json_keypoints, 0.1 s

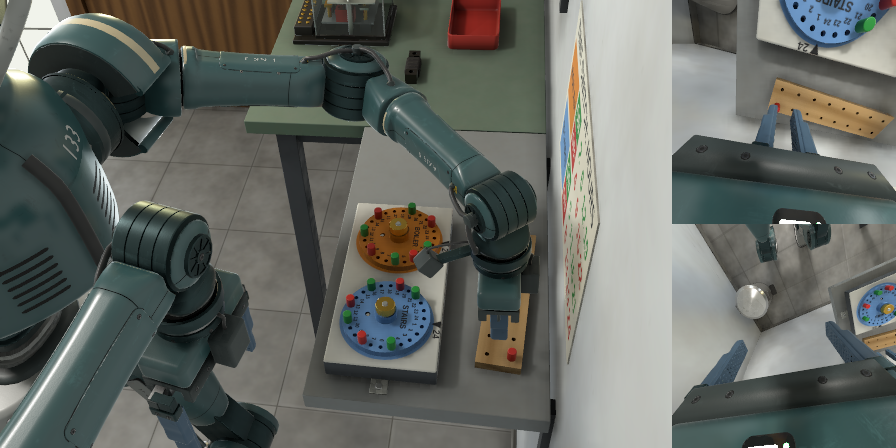R 344 -92 247, 0 0 -100, 0 100 0, 110. L 567 190 79, 5 1 -100, -20 98 0, 20. Base. Camera 653 -404 885, -31 62 -72, 93 36 -9
{"right": {"points": [343.9, -91.9, 366.9, 344.0, -157.0, 247.0, 344.0, -27.0, 246.9]}, "left": {"points": [560.4, 188.9, 198.9, 562.7, 209.9, 79.1, 570.5, 170.8, 79.1]}, "base": [0.0, 0.0, 0.000]}

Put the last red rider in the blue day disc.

{"right": {"points": [343.6, -92.2, 367.0, 343.7, -157.2, 247.0, 343.7, -27.2, 247.0]}, "left": {"points": [576.5, 184.3, 179.4, 579.7, 205.4, 59.7, 587.5, 166.3, 59.6]}, "base": [-0.1, 0.0, 0.000]}
